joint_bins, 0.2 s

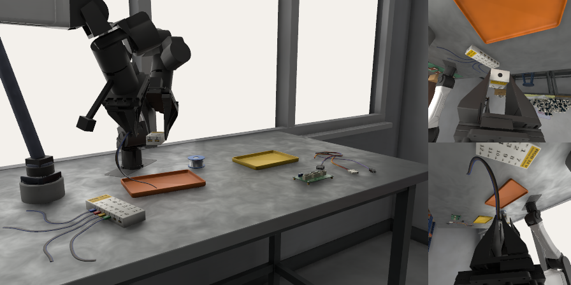R joints 46 4 90 61 63 -45, 275 -6 182, -7 59 -81, -99 -12 -1, 9. L joints 29 -21 119 58 66 -40, 252 143 146, 13 -54 -83, 96 26 -2, 35. Camera 730 -677 336, -36 91 -22, 93 37 -1

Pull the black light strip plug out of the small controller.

128 128 128 128 128 128 0 130 143 131 108 136 145 83
